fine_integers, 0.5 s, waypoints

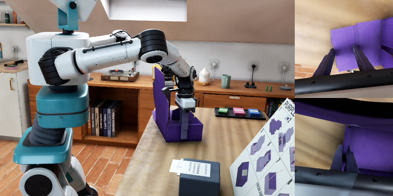R 515 -114 869, 1 -1 -100, 0 100 -1, 9. L 521 233 855, 1 -7 -100, 0 -100 7, 56. Base. Camera 177 -1194 1350, 16 95 -28, 99 -16 2
51499,-11370,86889,40,31301,-99,897,52095,23324,85490,30715,-26,95,5632,0,0,0

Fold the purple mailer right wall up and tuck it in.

51424,-11307,85524,47,31393,-12,634,52156,21704,88267,30689,-55,-8,5561,0,-2,-2
